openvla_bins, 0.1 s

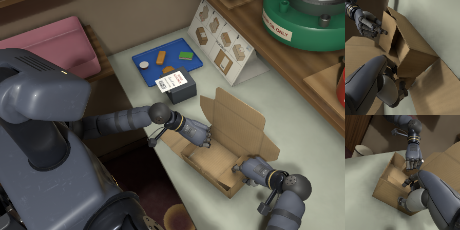R 228 208 1097, -11 42 90, -66 -71 24, 9, tips 12 40 123, 15 86 126, 6 43 70, -10 41 63, -21 39 57. L 118 92 1237, 48 17 86, -71 -50 49, 0, tips 16 -37 107, 19 -49 108, 7 -45 63, -10 -43 56, -22 -41 51. Base. Camera 1064, -10 -62 -78

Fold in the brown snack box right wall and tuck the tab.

127 128 129 121 134 125 0 128 128 128 128 128 128 128 128 128 128 128 128 128 128 128 128 128 128 128 128 128 0 128 128 128 128 128 128 128 128 128 128 128 128 128 128 128 128 128 128
